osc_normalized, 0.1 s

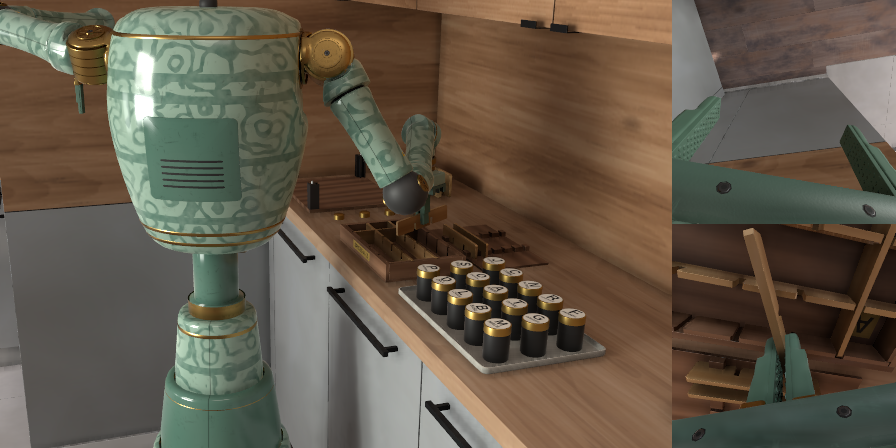R 252 -454 84, 2 -5 -100, 70 72 -2, 5. L 426 369 303, 0 0 -100, 0 100 0, 110. Base. Camera -1687 -367 674, 95 6 -30, 7 -100 1

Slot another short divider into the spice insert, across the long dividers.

[-0.022, 0.087, -0.009, -0.001, -0.007, -0.179, 1.00, 0.000, 0.000, 0.000, 0.000, 0.000, 0.000, -1.00, 0.000, 0.000, 0.000]
